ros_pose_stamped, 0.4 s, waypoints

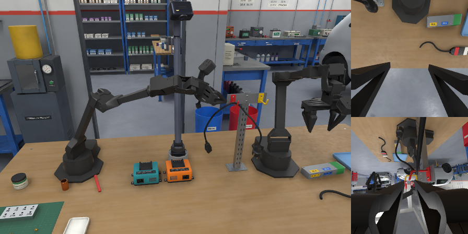R 174 160 385, -27 88 -40, -96 -29 1, 17. L 301 472 321, 0 5 -100, -5 100 5, 66. Camera 1010 -51 695, -91 3 -41, 4 100 0
right_pose: {position: {x: 0.1742, y: 0.1600, z: 0.3850}, orientation: {x: -0.669, y: 0.500, z: 0.444, w: 0.324}}
right_gripper: {position: 0.0172}
left_pose: {position: {x: 0.3015, y: 0.4723, z: 0.3209}, orientation: {x: -0.027, y: 0.999, z: 0.024, w: 0.001}}
left_gripper: {position: 0.0660}

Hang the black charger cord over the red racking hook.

right_pose: {position: {x: 0.2219, y: 0.1308, z: 0.4137}, orientation: {x: -0.665, y: 0.501, z: 0.444, w: 0.330}}
left_pose: {position: {x: 0.3014, y: 0.4724, z: 0.3210}, orientation: {x: -0.027, y: 0.999, z: 0.024, w: 0.002}}
